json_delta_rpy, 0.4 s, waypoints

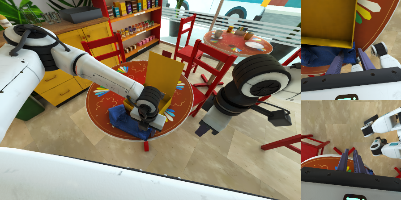R 322 -156 879, 0 0 -100, -79 61 0, 17. L 327 59 768, 1 5 -100, -26 -97 -6, 51. Base. Head 9 52. Camera 145 12 1254, 61 10 -78, 16 -99 0

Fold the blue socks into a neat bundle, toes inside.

{"right": {"position": {"x": -0.1, "y": 0.2, "z": 0.0}}, "left": {"position": {"x": 0.6, "y": 2.1, "z": -7.1}, "rotation": {"roll": -0.1, "pitch": -0.2, "yaw": 0.1}, "grip": 0.19}, "head": {"pan": -0.2, "tilt": -0.1}}
